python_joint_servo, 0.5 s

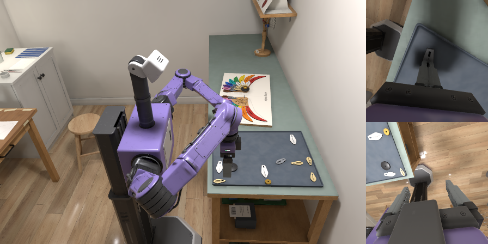R joints 152 51 65 112 -3 -125 100, 376 -196 1152, 0 0 -100, 0 -100 0, 94. L joints 109 79 65 132 58 100 130, 379 283 870, 0 0 -100, 95 31 0, 5. Torso joints 690. Base. Camera 331 -945 1893, -11 80 -59, 99 9 -6
right.servo_j([2.651, 0.889, 1.130, 1.949, -0.052, -2.185, 1.745])
right.gripper.move(0.094)
left.servo_j([1.905, 1.381, 1.132, 2.299, 1.006, 1.740, 2.262])
left.gripper.move(0.005)
torso.move(0.690)
base.move(0.000, 0.000, 0.000)

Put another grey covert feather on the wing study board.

right.servo_j([2.653, 0.889, 1.130, 1.949, -0.051, -2.186, 1.747])
left.servo_j([2.021, 1.452, 1.169, 2.278, 1.023, 1.908, 1.990])
left.gripper.move(0.000)
